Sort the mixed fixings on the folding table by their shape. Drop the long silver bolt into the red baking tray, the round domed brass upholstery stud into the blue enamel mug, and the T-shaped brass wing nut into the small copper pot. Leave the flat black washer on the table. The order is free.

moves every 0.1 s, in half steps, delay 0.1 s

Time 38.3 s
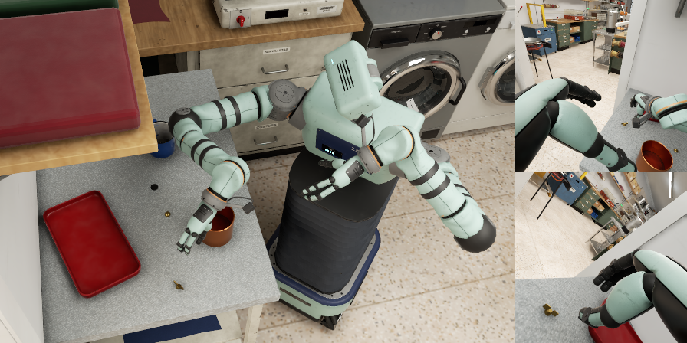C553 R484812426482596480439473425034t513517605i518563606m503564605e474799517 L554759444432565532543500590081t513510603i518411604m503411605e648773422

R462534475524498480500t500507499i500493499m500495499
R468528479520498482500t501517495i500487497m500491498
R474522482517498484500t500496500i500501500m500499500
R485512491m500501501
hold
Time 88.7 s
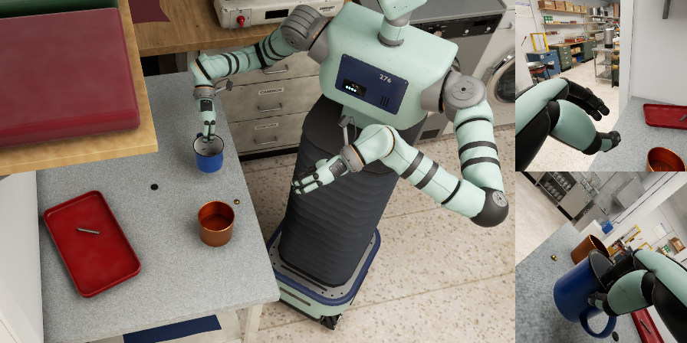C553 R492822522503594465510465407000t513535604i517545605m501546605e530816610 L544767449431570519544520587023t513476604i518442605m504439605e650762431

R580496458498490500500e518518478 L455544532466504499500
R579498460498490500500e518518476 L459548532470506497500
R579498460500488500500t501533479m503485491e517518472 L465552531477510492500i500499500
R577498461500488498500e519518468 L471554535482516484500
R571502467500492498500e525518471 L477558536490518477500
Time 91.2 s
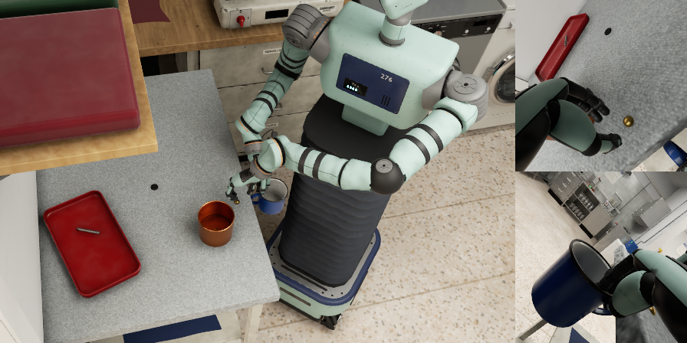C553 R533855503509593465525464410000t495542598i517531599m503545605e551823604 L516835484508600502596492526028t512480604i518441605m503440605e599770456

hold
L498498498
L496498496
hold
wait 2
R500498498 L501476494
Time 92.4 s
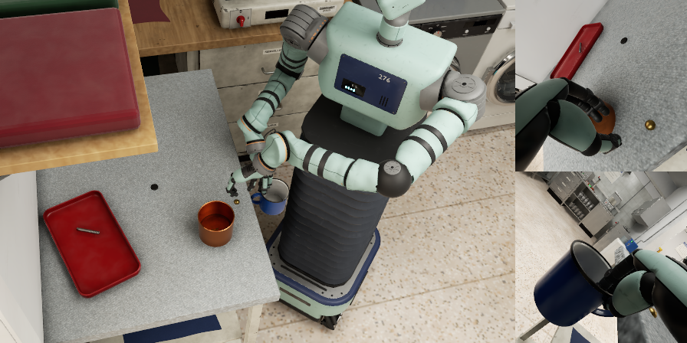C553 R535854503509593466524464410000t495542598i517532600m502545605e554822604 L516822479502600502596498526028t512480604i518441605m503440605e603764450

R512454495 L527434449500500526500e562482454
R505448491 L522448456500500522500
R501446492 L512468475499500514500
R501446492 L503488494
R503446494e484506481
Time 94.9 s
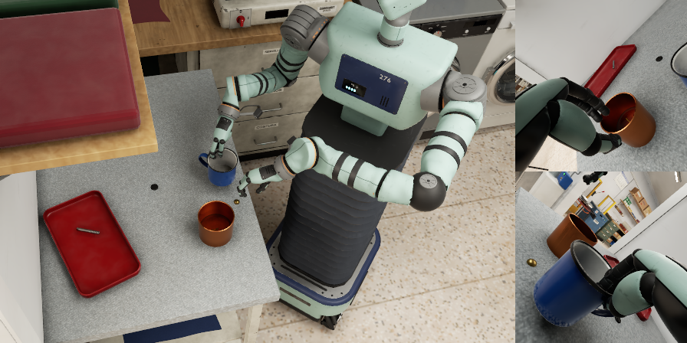C553 R498827511487594467465465413000t495542598i517532600m502545605e548824600 L521807467481598501595518526028t512480604i518441605m503440605e618760439

hold
L504496502
R502498500 L506496503
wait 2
R504496502
R504504502t525528483i499488491m502488494
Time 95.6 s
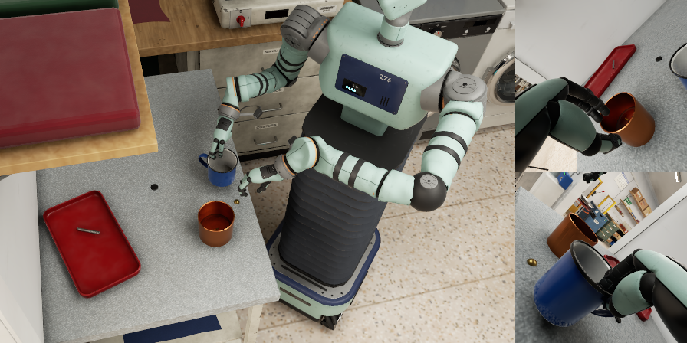C553 R498827511487593467465465413000t495542598i517532600m502545605e548824600 L521807468481598501595518526028t512480604i518441605m503440605e618760439

R502512502
R502516500e505498508
R504518500e499494512
R504516502e495492514
R502512502e495494514
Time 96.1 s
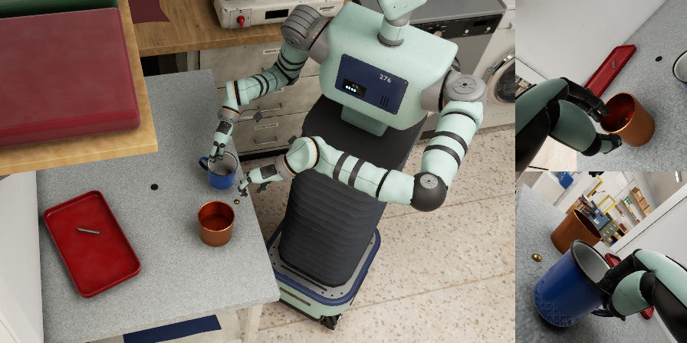C553 R498831511487594467465465413000t495542598i517532600m502545605e549824602 L521807468481598501595518526028t512480604i518441605m503440605e618760439

R502506502e497496508
Re498498502
hold
hold
Rt514516495i499494496m501494497
Rt499500500i500499500m500499500
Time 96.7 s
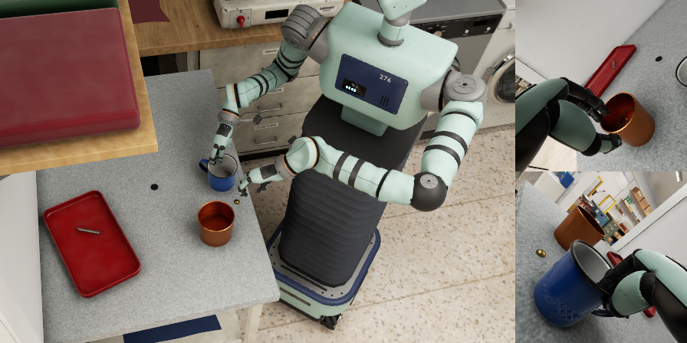C553 R498833511487593467465465413000t495542598i517532600m502545605e549823604 L521807468481598501595518526028t512480604i518441605m503440605e618760439

Rt500499500i500501500m500501500
Rt501499500i500502500m500502500
Rt502499500i500503500m500503500
Rt502498500i500503500m499503500
Rt508488504i501513503m500509500
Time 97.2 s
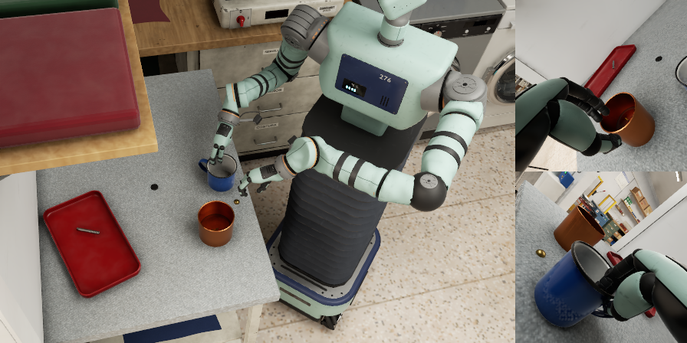C553 R498833511487593467465464413000t493539598i517534600m502548605e549823604 L521807468481598501595518526028t512480604i518441605m503440605e618760439

Rt516479505i501520504m500516499
Rt517478505i501520504m500516499
Rt518482502i500514503m501507500
Rt512492501
Rt503501501i500503501m501498501
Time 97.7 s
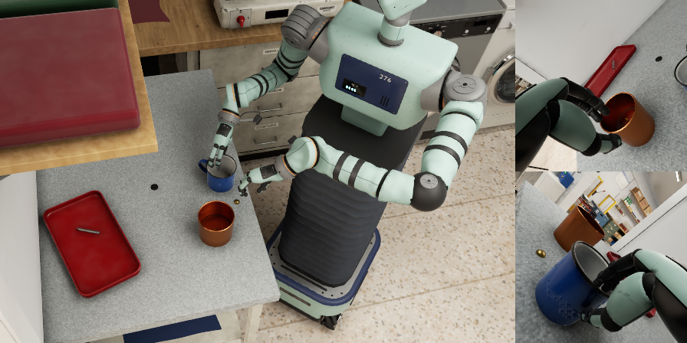C553 R498833511487593467465464413033t513515604i518557605m503563605e549823604 L521807468481598501595518526028t512480604i518441605m503440605e618760439

Rt498505501i500502500m501497501
Rm500498500
Rt498503500m500498500
hold
hold
R502486504
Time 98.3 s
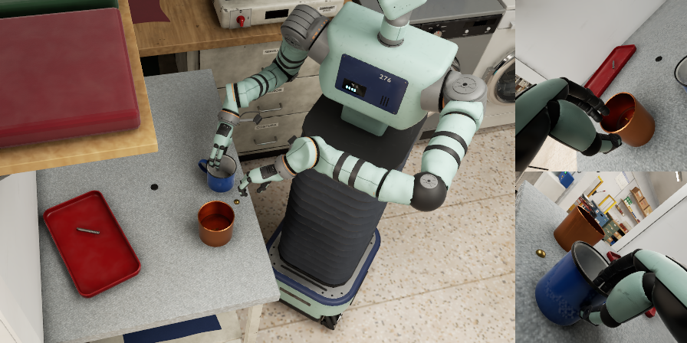C553 R498833511487593467465464413029t513518605i518560605m503560605e549823604 L521807468481598501595518526028t512480604i518441605m503440605e618760439

R503474506
R503466506
R502462504500496500500
R500464502502490500500
R498470502502482502500
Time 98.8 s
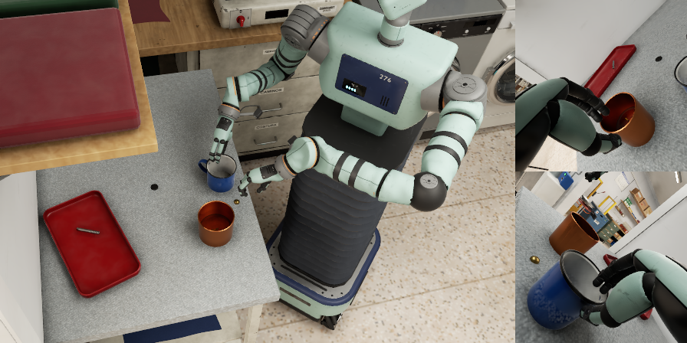C553 R498827512487593467466465413028t513519605i518560605m503559605e545822605 L521807468481598501595518526028t512480604i518441605m503440605e618760439

R496480502500474502500
R496486500500470500500
R496488500502466500500e437468516
R496490500502464500500e439468512
R496490500502462500500e440466508
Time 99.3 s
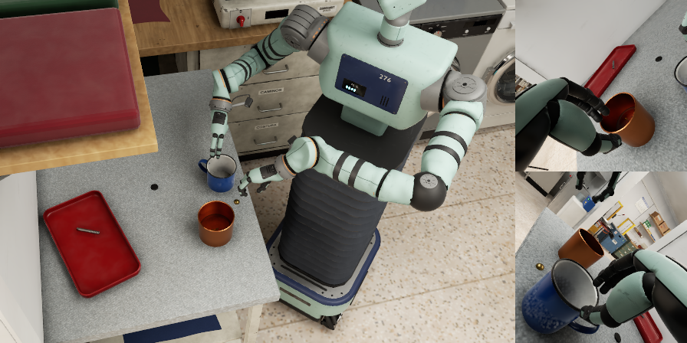C553 R497822512495594466489466407028t513519605i518560605m503559605e528815610 L521807468481598501595518526028t512480604i518441605m503440605e618760439

R496490500502462500500
R494490501502464500500
R494492501502464500500
R496492498502464500500
R496490498502462500500
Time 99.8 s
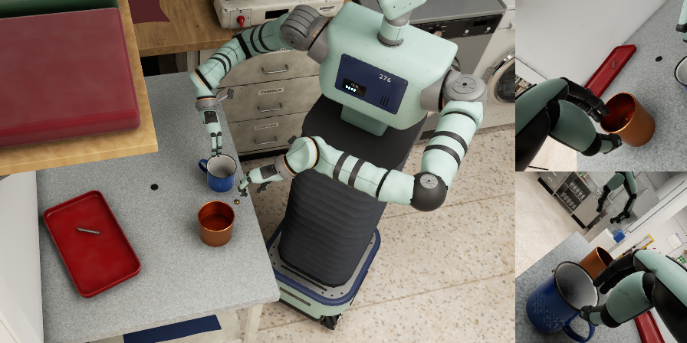C553 R495820512507595469523468408028t513519605i518560605m503559605e513806610 L521807468481598501595518526028t512480604i518441605m503440605e618760439

R496490500502462500500e460482476
R496490500502464500500
R498490498502464500500
R498492498502466502500
R498494500500480502500
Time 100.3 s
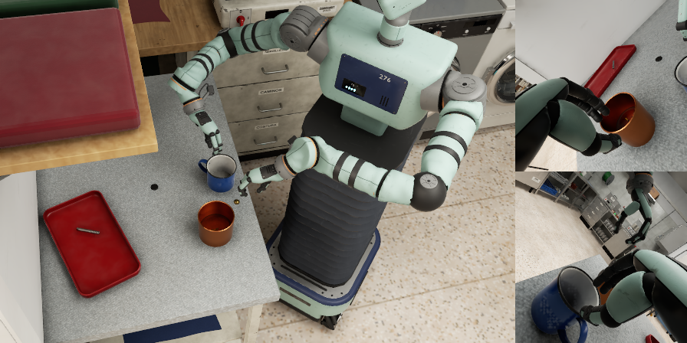C553 R494819512517595475554469422028t513519605i518560605m503559605e501799604 L521807468481598501595518526028t512480604i518441605m503440605e618760439

R500494502500494500500
R504496502
hold
hold
hold
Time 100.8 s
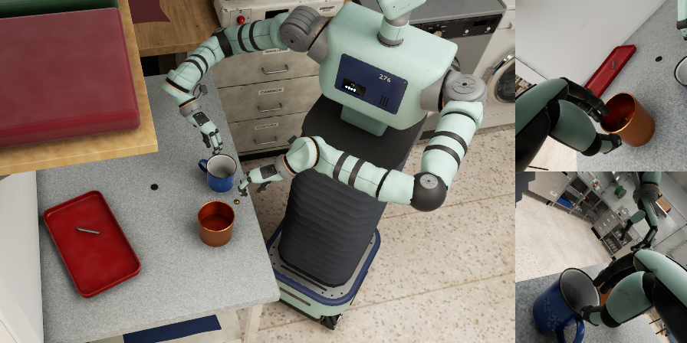C553 R493818512519595477561470427028t513519605i518560605m503559605e498797602 L521807468481598501595518526028t512480604i518441605m503440605e618760439

R504510500
R504524500
R504530500
R504532500
R504532502
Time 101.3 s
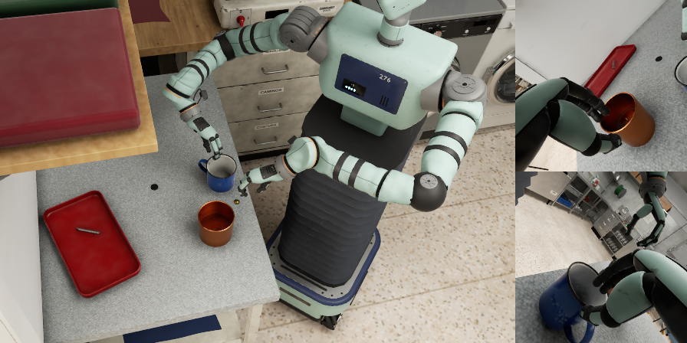C553 R493824511519595477561470427028t513519605i518560605m503559605e500800601 L521807468481598501595518526028t512480604i518441605m503440605e618760439

R502530502
R502526500
R504520500
R504510502
hold
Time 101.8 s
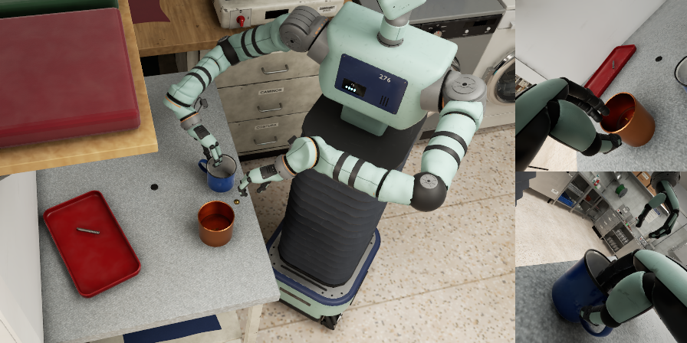C553 R494832511519595477561470427028t513519605i518560605m503559605e503804600 L521807468481598501595518526028t512480604i518441605m503440605e618760439

hold
hold
R502496500t501513500i500491500m500489500
Rt502517499i501489500m500487499
Ri500488499m500486497
Ri500488498m500490497
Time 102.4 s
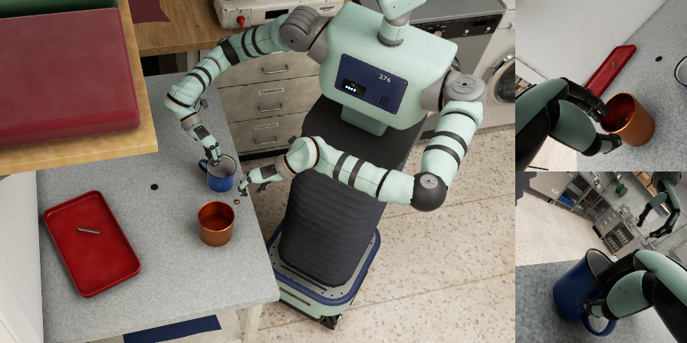C553 R494832511519595477561470427008t514530605i518552606m503550605e503804600 L521807468481598501595518526028t512480604i518441605m503440605e618760439

Rt500505499i499492498m501490496
Rt500508498i499492498m501487494
Rt500512496i499490495m501485491
Rt500516494i499487494m501485490
Rt499520492i499487493m501487490
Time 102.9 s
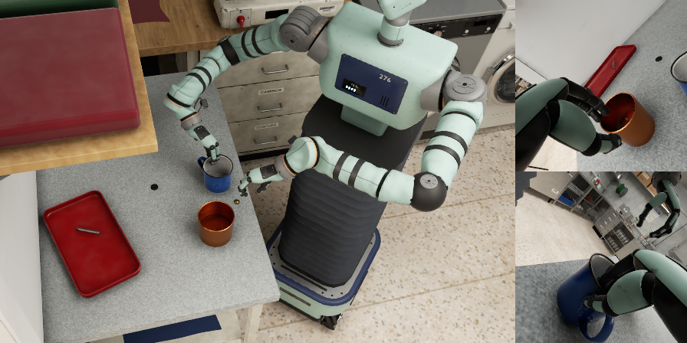C553 R494832511519595477561470427000t515531605i517544604m503541603e503804600 L521807468481598501595518526028t512480604i518441605m503440605e618760439

Rt498525488i499486492m500490491
Rt498527487i500485492m500493493
hold
Rt494509497i501497499m498505503
Rt493512495i501495498m497507504
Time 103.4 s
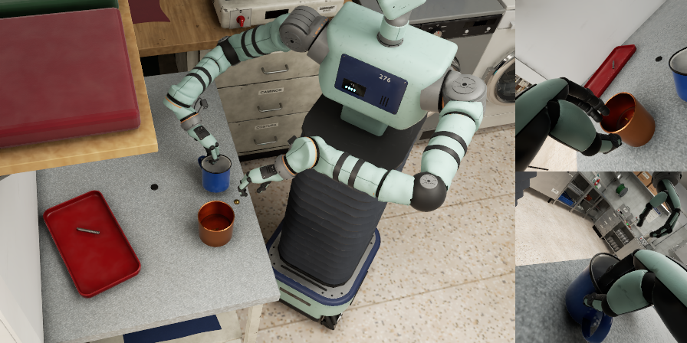C553 R494832511519595477561470427000t516532605i517544604m505540601e503804600 L521807468481598501595518526028t512480604i518441605m503440605e618760439

Rt495517492i502496499m498509506
Rt498522490i501494499m501507505
Rt500525487i499492498m504501503
Rt503525487i497489497m504494500
Rt505523487i496485493m502491498
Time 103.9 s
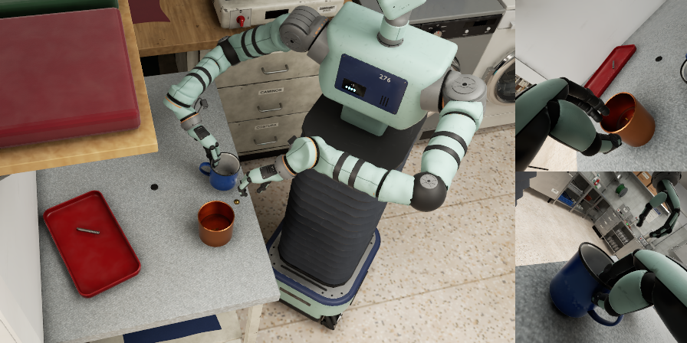C553 R494832511519595477561470427000t509541601i520547606m505555609e503804600 L521807468481598501595518526028t512480604i518441605m503440605e618760439

Rt508519490i496484493
hold
hold
Rt509496502
Rt514495502i502489496
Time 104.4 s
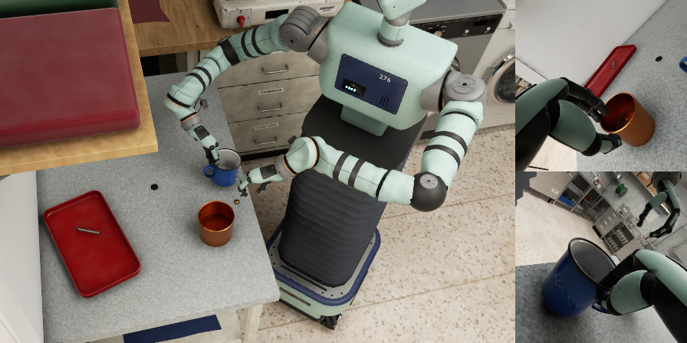C553 R494832511519595477561470427000t504542600i514545605m507552610e503804600 L521807468481598501595518526028t512480604i518441605m503440605e618760439

Rt516495501i502490496
Rt516501499i501494497
Rt516509496m500498499
Rt503502500i503502501m497495497
Rt500510497i503497499m497492495
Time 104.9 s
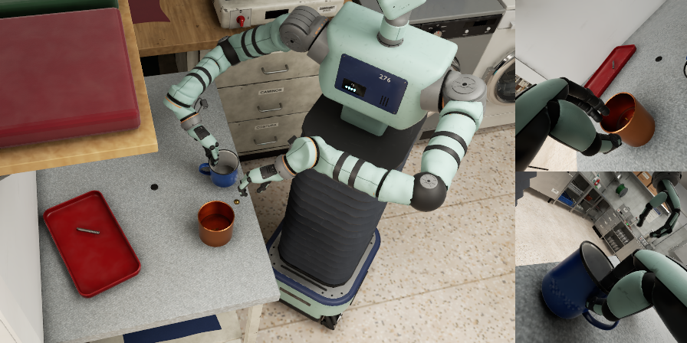C553 R494832511519595477561470427001t514531604i514542604m506548608e503804600 L521807468481598501595518526028t512480604i518441605m503440605e618760439

Rt498516494i502491496m498489494
Rt500519492i500487494
Rt499513496i499491496m501495498
hold
hold
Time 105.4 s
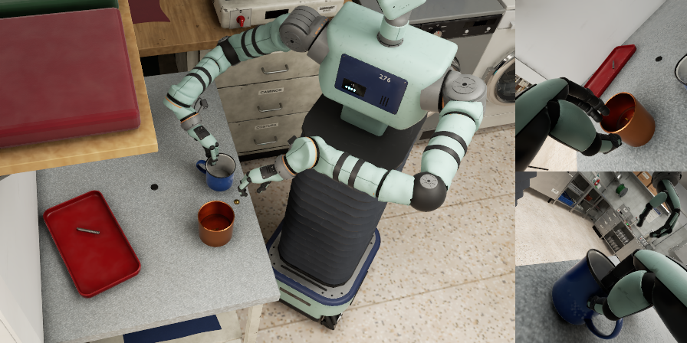C553 R494832511519595477561470427000t511532604i516543605m503544606e503804600 L521807468481598501595518526028t512480604i518441605m503440605e618760439

Rt499512495
hold
R502490502
R502478502
R502468502
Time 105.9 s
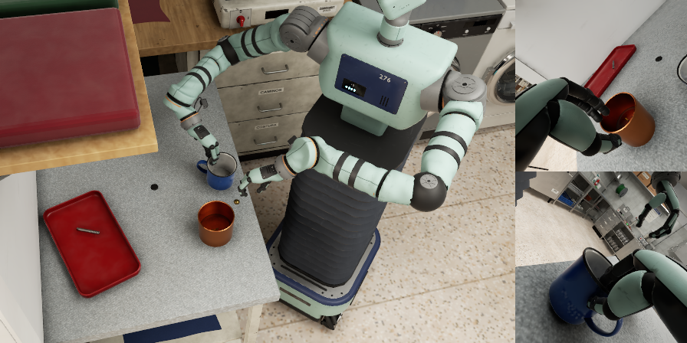C553 R493831511519595477561470427000t511532604i518543605m504545606e503804600 L521807468481598501595518526028t512480604i518441605m503440605e618760439

R502466500
R504474500t499513495i499490495
Rt500515494i499489494m500494497e498502496
R502492502t500517493i499488494m500493497
Rt501518493i498488494
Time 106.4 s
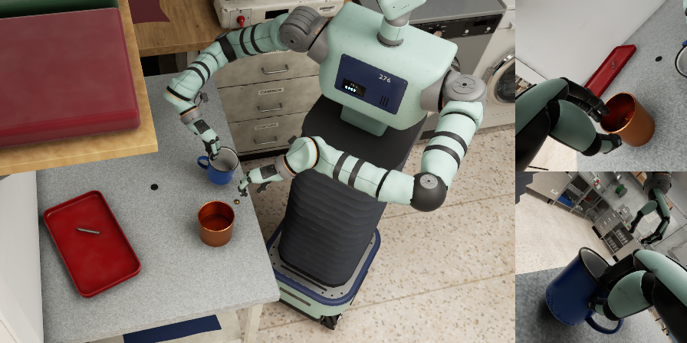C553 R494826511519595477561470427000t510532603i519541604m504546607e501801601 L521807468481598501595518526028t512480604i518441605m503440605e618760439

Rm500492496
R514498499500502498500i501489495
R531498493502504496500
R547498488501508494500
R555498485501512492500t505516493i500488494
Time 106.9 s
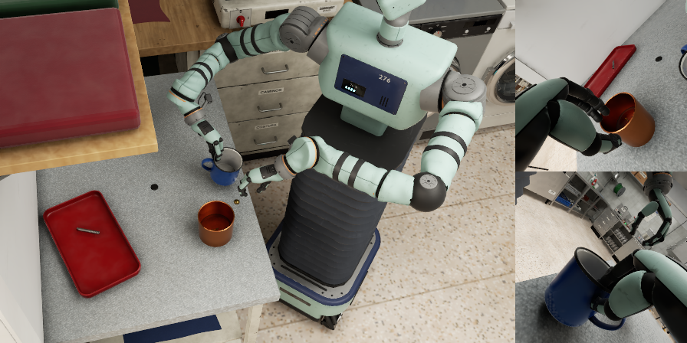C553 R498826510521595477558469425000t507533603i517541604m504545607e502802601 L521807468481598501595518526028t512480604i518441605m503440605e618760439

R563498486501512492500
R565498486501512492500e530526501
R565500484501512490500
R565500484501512490500t506517494i502490495
R565500484501512490500
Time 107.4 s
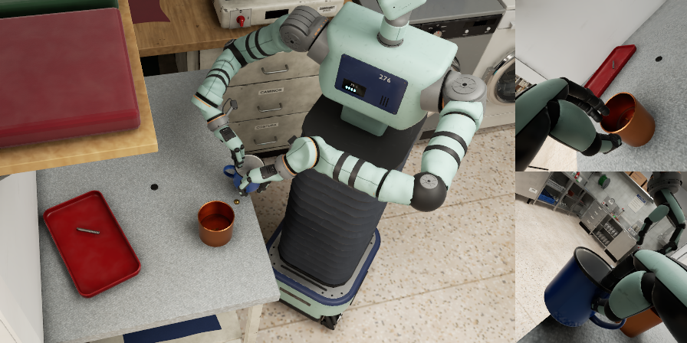C553 R515827506526594476546467418000t506533603i515541604m504545607e509808602 L521807468481598501595518526028t512480604i518441605m503440605e618760439

R563502484501512492500
R557508485502516496500t507516493i497487493e540528494
R549516487504518498500e548530496
R541524488506522499500e550530495 L501508510500502496500
R533530489509524505500t508517493i498489494m500492496e554530493 L494532525499506490500
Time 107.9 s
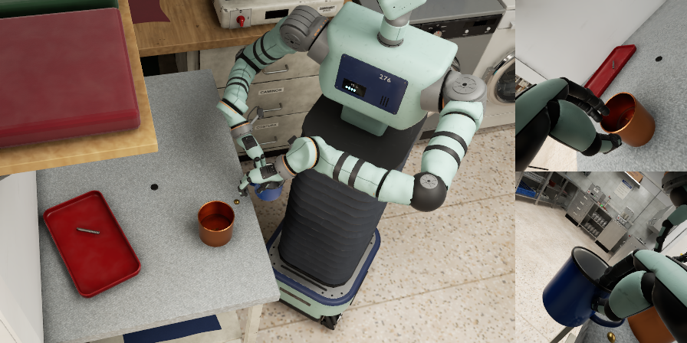C553 R530831501527593475531467411000t506533602i517539603m504546607e519815601 L521807468481598501595518526028t512480604i518441605m503440605e618760439

R529534489511526507500t509517494i499491495 L487552537499508484500
R525536492509528507500 L484562544500510480500
R522538494507528507500t510517494i498490495 L484568548500512478500
R520536498505528508500 L484568546498512478500
R516536504501530508500 L488562539499510484500
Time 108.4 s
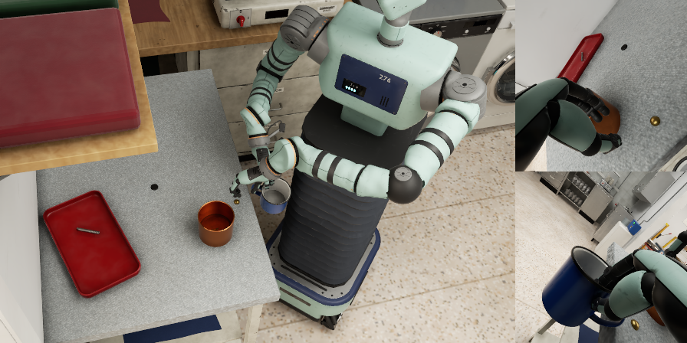C553 R536842498515596478508476403000t506533603i519539603m504546607e537823600 L517824479500600502599500517028t512480604i518441605m503440605e607764447

R511534511497530508500 L493552529499508488500
R509530513495528509500e571490524 L498534516
R507528511495524509500t510518493i498489494e545486526 L501512506500502498500
R505518510495518507500e528488519 L502500502
hold
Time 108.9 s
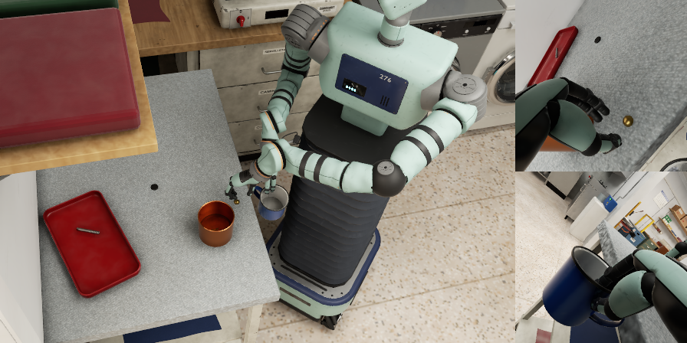C553 R538851501502596472485473405000t506533603i517539604m504546607e557822605 L516835484508600501599492512028t512480604i518441605m503440605e600769455

Rt511518493i500491495 L502496500
hold
Rt512518493i501492496
R502498502500500502500i502493497
Ri501492496
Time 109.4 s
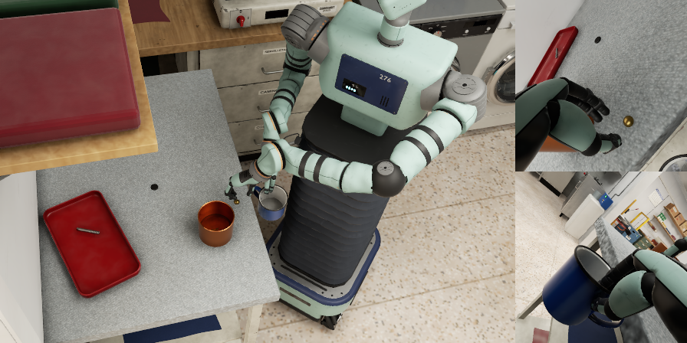C553 R537852501500596472484472405000t507533603i517540604m504545607e559822606 L515835484508600501599492512028t512480604i518441605m503440605e600769455

R504510500i499488494
R504522500 L502498502
R502528500 L498508504
R500532500 L495518509
R496530498 L493522511
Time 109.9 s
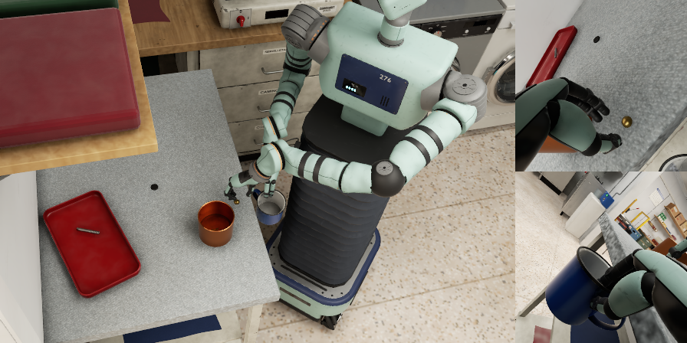C553 R537858501500596472484472405000t508534603i517541604m504545607e559822606 L515836484508600501599492512028t512480604i518441605m503440605e599770455

R490522497 L493526511
R481514494 L495526509
R477508492 L499522506
R479502494 L500516504
R482498496 L502510502
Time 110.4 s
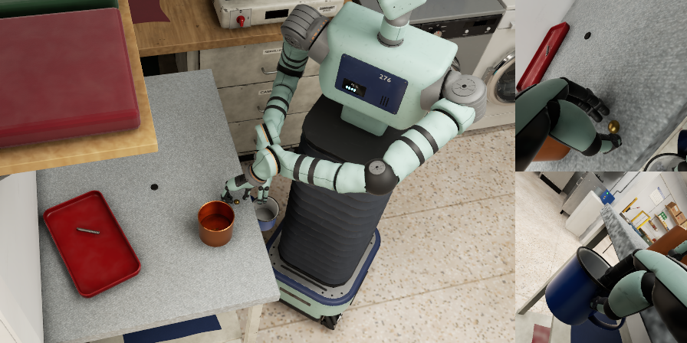C553 R532864499500596472484472405000t508534603i517541604m504545607e554823604 L513844487508600501599492512028t512480604i518441605m503440605e597775460

R490496497 L504504500
hold
hold
L512498501
Rt512518492 L524498502
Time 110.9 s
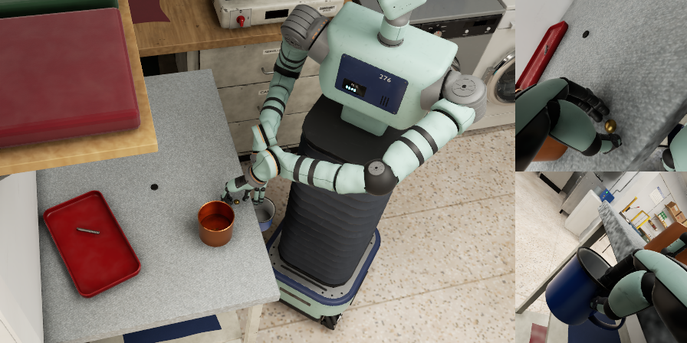C553 R530864499500596472484472405000t508534603i517541604m504545607e551823603 L513845487508600501599492512028t512480604i518440605m503440605e597776460

L530498501e514494481
L532498501
L534498503
L534498503
L530498503
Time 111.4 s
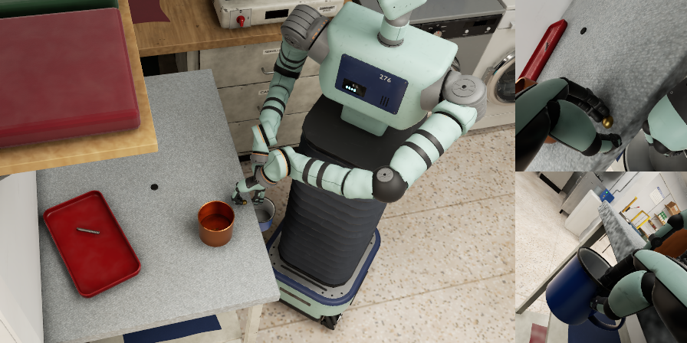C553 R530864499500596472484472405000t508534603i517541604m504545607e551823604 L521845487507600501599493512028t512480604i518440605m503440605e602776455

L528498503
L526498502
L524498502
L522498502
L518498502
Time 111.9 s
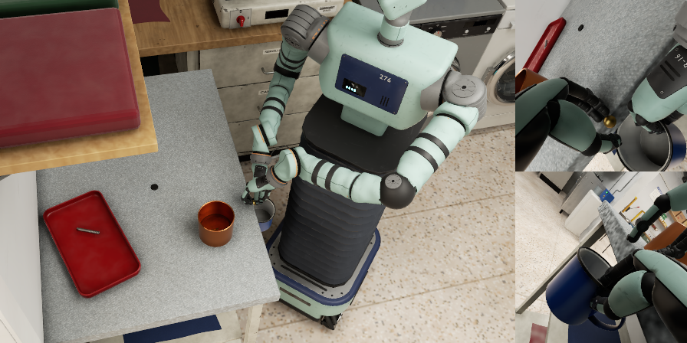C553 R530864499500596472484472405000t508534603i517541604m504545607e551823604 L528845487507600501599492512028t512480604i518440605m503440605e607776451

L512498501
hold
hold
hold
R514496505 L494476501
R527494508 L488456497
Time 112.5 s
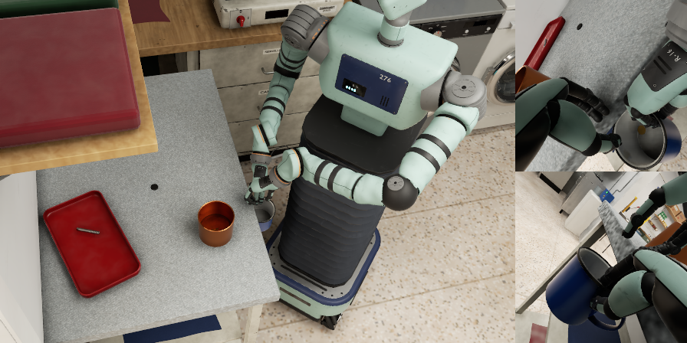C553 R531864499500596472484472405000t508534603i517541604m504545607e551823604 L529845487508600501599492512028t512480604i518440605m503440605e608776450

R533488507500498498500 L485444491498500500500
R531482509500496498500 L489440487496502502500
R525470506498490496500 L506442477490504505500
R518460502497486494500 L525448466484508505500e521454472
R510448501497482492500 L544456454478510506500
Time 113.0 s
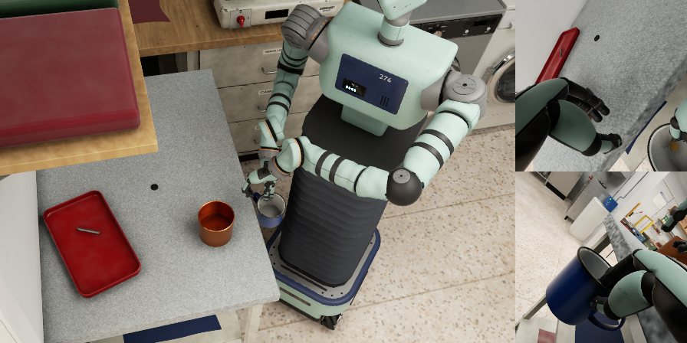C553 R538859500504596471488472405000t508534603i517541604m504545607e554822606 L528830483505600495599495510028t512480604i518440605m503440605e607767447

R504440500497480490500 L559464444474512506500
R500438500495478490500 L569466439471514509500
R494438503495476492500e416480502 L572468437471516509500
R487440507495474494500 L572470437471516509500
R479442508494474497500 L574470437469514509500
